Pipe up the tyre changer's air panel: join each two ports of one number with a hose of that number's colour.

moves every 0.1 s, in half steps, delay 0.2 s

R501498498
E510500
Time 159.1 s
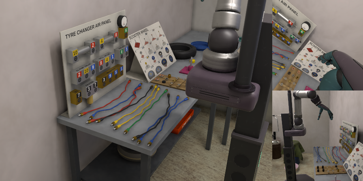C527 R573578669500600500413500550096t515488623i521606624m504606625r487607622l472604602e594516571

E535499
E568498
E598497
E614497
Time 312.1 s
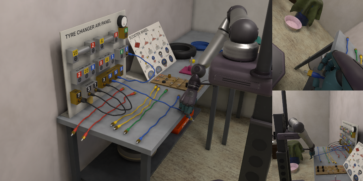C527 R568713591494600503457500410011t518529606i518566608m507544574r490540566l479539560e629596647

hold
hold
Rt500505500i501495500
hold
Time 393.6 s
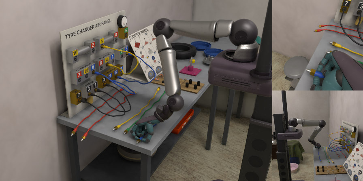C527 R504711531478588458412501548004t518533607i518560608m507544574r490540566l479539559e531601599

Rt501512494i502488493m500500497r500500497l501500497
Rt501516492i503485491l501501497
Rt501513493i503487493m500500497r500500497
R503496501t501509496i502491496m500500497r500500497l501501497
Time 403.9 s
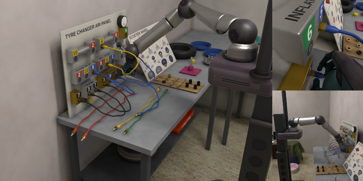C527 R482687664452587513553517583010t517529606i518563608m507545564r490543556l478542551e564585635

Ri500499500m499500505r500499505l500499504
Rm500499504l501499504
Rm500500502
R505498497r500500502
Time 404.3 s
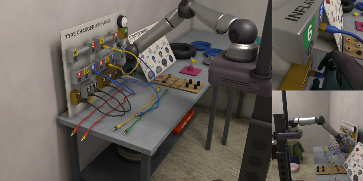C527 R482687664452587513553517583012t517528606i517566608m506544572r490540564l478539557e564585635

R516492491m500500501
R529482483497496499500
R545468469497490499500
R555456455499484498500
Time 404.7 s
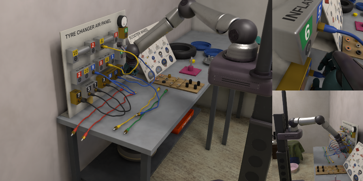C527 R483687663452587513553517583011t518529606i517566608m506543574r490540566l479539559e564584635

R556452437502474499500
R551452424504464502500
R545458418504458502500e546442503
R540466414504456502500
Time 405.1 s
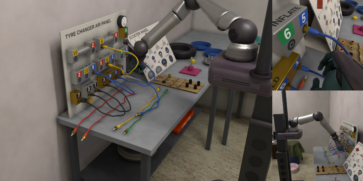C527 R492680655451587507544517588011t518529606i517566608m506543574r490540566l479539559e571574637

R537476409504456502500
R536488407506456503500
R536502403506456503500
R537516400508458502500e504510507
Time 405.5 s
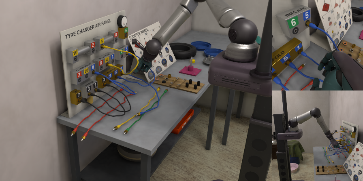C527 R499674639449586497519515597011t518529606i517566608m506543574r490540566l479539559e578565637

R534530399507458500500e494530510
R533542398509458499500
R529550398509456499500
R528556396509456499500
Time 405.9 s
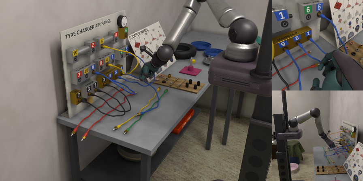C527 R505678622451586488494510599011t518529606i517566608m506543574r490540566l479539559e579565638

R524560398507456500500
R522562402507458500500
R514566409505458501500e462582494
R507568420505462501500
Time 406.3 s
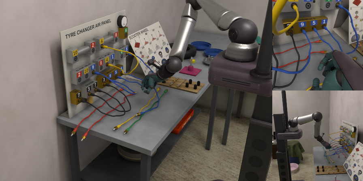C527 R509687604455587480468505594011t518529606i517566608m506543574r490540566l479539559e573575639

R497566439505468504500
R493554460503476505500
R494534478
hold
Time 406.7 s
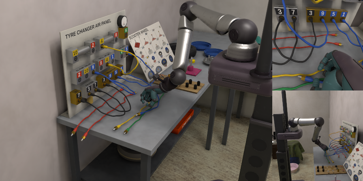C527 R510699590459587474448502585011t518529606i517566608m506543574r490540566l479539559e566588637

hold
hold
R493512500502498499500
R482526497503494498500
R475534496505494497500
